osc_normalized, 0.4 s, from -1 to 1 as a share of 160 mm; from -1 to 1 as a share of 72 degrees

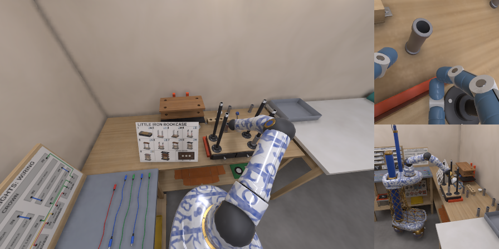R 659 -344 885, 51 -56 -65, -73 -68 0, 33, tips 0 -56 147, 7 4 147, -7 4 147. Base. Head -6 46. Camera 21 143 1608, 69 -7 -72, -10 -100 0

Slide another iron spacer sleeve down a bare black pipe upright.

[0.154, -0.031, -0.054, -0.002, 0.003, -0.049, 0.55, 0.000, 0.000, 0.000, 0.000, 0.000, 0.000, 0.000, 0.000, 0.000, 0.000, 0.000, 0.000, 0.000, 0.000]
